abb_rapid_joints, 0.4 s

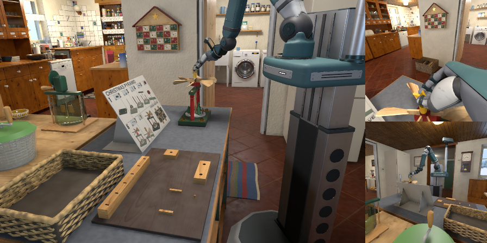R joints 58 28 137 -42 57, 363 -415 296, 69 -14 -71, -17 -98 3, 1, tips 15 38 124, 21 55 125, 4 54 126. Torso joints 800. Base. Camera 630 925 479, -13 -93 -34, -99 15 -3
MoveAbsJ [57.9,28.4,136.8,-41.8,57.1], vmax, fine, tool0;
g_MoveTo 1.2;
Set_thumb [15.3,38.2,124.0];
Set_index [20.7,54.7,125.3];
Set_middle [3.7,54.2,125.7];
Set_torso [799.6];
Set_base [0.0,0.0,0.0];

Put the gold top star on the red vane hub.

MoveAbsJ [58.0,28.9,136.3,-41.2,54.6], vmax, fine, tool0;
g_MoveTo 0.0;
Set_thumb [16.4,50.4,119.8];
Set_index [20.2,46.6,122.2];
Set_middle [4.0,50.0,123.9];
Set_base [0.1,0.0,0.0];
